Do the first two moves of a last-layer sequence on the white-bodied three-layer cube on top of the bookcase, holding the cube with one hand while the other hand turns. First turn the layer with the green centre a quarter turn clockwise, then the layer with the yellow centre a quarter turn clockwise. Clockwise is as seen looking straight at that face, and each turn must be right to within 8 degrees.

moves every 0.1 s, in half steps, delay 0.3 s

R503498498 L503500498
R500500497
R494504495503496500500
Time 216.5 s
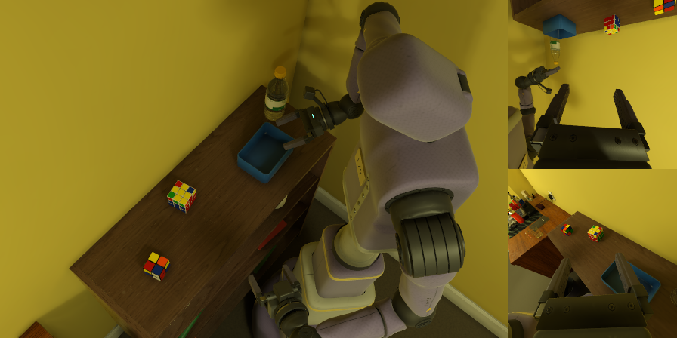C563 R526787424410537475479514597068e575718458 L517781334465542584406490466068e586755311

R482512489506492498500 L502498499
R468520481509488496500
R455528476514482495500
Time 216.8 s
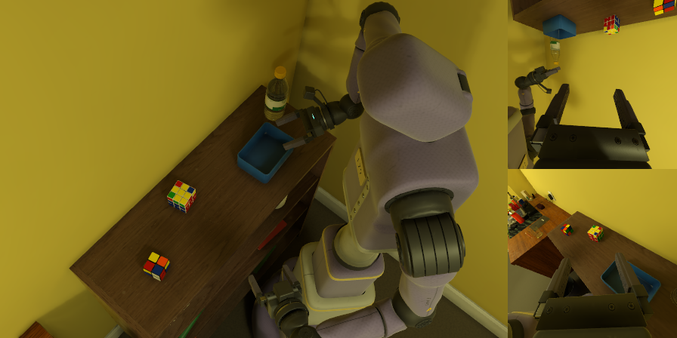C563 R526787424410537475479514597068e575718458 L517781334466542584406490466068e586755311

R442532473517478492500
R430532470518474491500
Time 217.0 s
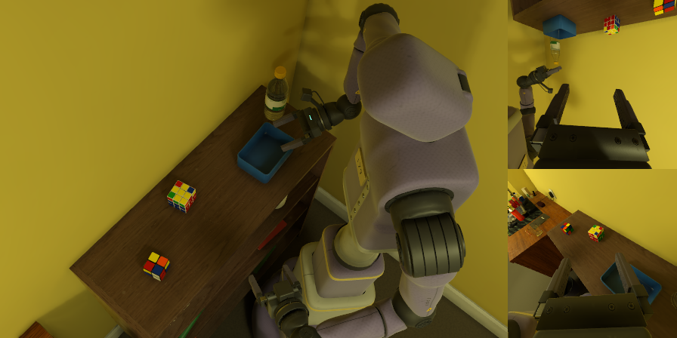C563 R524788423411538473476512596068e575720457 L517781334466542584406490466068e586755311

R420528470523472490500e473536480
R412524473526472488500e468538477
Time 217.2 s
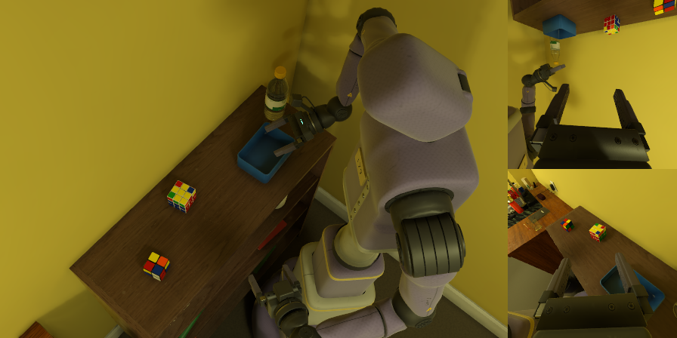C563 R519791421414541469470508595068e574722456 L517781334466542584406490466068e586755311

R409516476526472485500e456536475
R410504477525472484500e447532472
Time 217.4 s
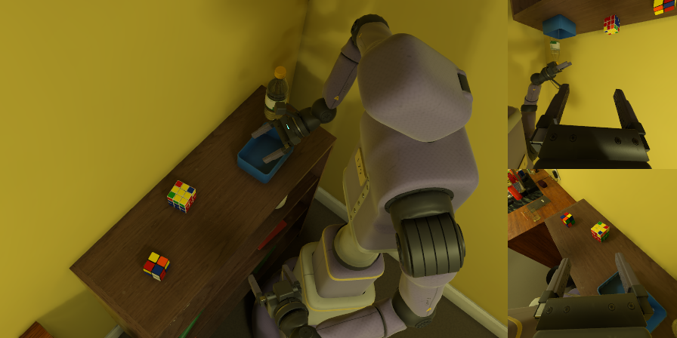C563 R513794418417545466464504593068e571726455 L517781334465542584406490466068e586755311

R414492479525470484500e440524470
R420480483524472482500e434518469
